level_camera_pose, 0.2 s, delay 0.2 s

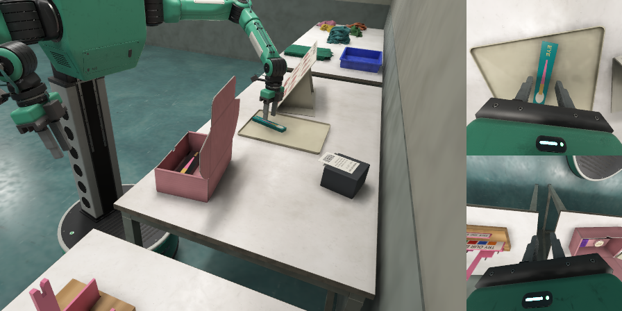R -384 400 647, 26 96 -3, 9 0 100, 26. L 185 569 1274, -1 100 1, 67 0 74, 47. Base. Camera 1422, 3 52 85, 100 -5 0
R404600412526596497509500600026 L546642568499600501567500574047 B500500500

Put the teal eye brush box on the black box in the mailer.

R404600412526597498509500600026 L546650568500600501567499574041
